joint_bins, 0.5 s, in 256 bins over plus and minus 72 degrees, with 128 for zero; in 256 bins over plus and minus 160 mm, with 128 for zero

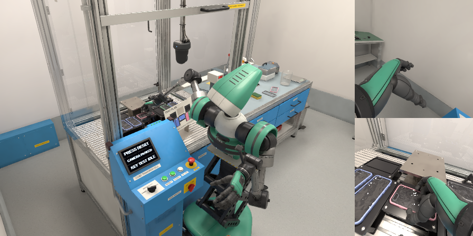R joints 55 135 -108 91 29 4 137, 92 -793 75, 45 -2 -89, -2 -100 1, 38, tips 16 10 114, 15 84 114, 7 44 71, -10 40 63, -21 39 57. L joints 27 16 15 144 20 -91 68, 498 262 316, 69 -52 -50, -67 -73 -16, 96, tips 15 12 123, 21 -106 124, 4 -106 125, -13 -107 122, -28 -104 102. Torso joints 218. Base. Camera 1105 687 1093, -59 -63 -51, -74 68 1

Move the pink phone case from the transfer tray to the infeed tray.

123 129 131 129 130 130 130 61 128 130 127 129 126 127 128 128 125 128 129 127 128 129 126 128 128 128 128 128 128 128 255 128 128 128 128 128 128 128 128 128 128 128 128 128 128 128 128 128 128 128
